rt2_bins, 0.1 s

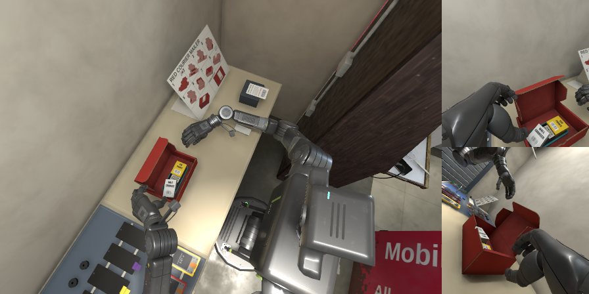R 483 -209 969, 38 53 -76, 35 67 65, 39, tips 15 19 125, 20 73 126, 4 73 126, -13 74 122, -27 74 109. L 467 75 1115, 18 -49 -85, -97 3 -22, 63, tips 15 -7 125, 21 -86 126, 4 -85 126, -13 -85 121, -27 -86 109. Base. Camera 207 99 1873, 14 -36 -92, -91 -41 2

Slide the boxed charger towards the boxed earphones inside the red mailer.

0 129 127 127 129 127 127 171 128 130 128 128 128 128 128 128 128 128 128 128 128 128 128 147 115 135 131 128 133 113 128 130 128 128 126 128 128 129 128 128 129 128 128 130 128 128 128 128
